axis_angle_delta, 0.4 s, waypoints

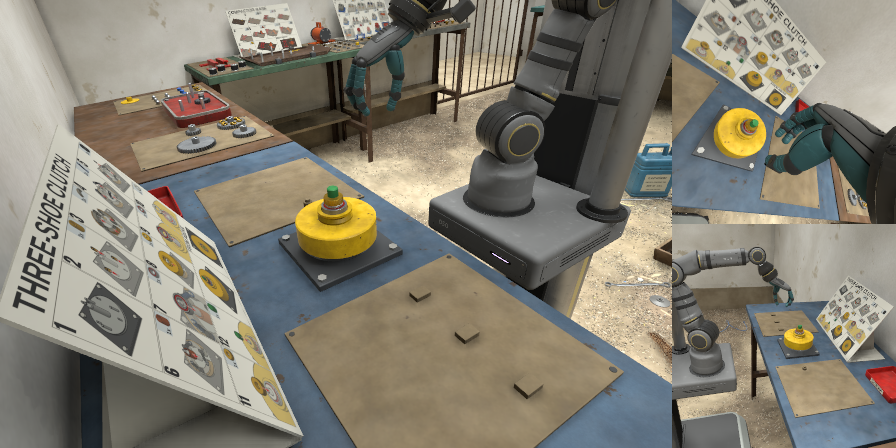R 383 3 229, 0 0 -100, 94 -34 0, 28, tips 13 19 105, 20 60 106, 5 60 105. Base. Camera 731 495 405, -39 -75 -54, -86 51 -8

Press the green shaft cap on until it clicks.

done
